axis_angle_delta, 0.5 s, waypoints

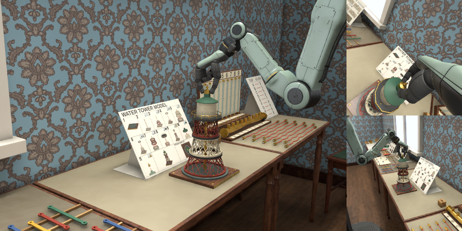R 552 -21 1126, 0 0 -100, 97 24 0, 9, tips 19 36 148, 21 75 150, 8 53 77, -13 50 69. Base. Camera -192 1256 1348, 57 -79 -22, -81 -58 1

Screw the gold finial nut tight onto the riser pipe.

position: 0.0 0.0 0.0; gripper: 1.5; thumb: -0.8 -0.3 0.0; index: 0.8 0.2 0.0; middle: 0.0 0.1 0.2; ring: -0.1 0.1 0.2
base: 0.0 0.0 0.0
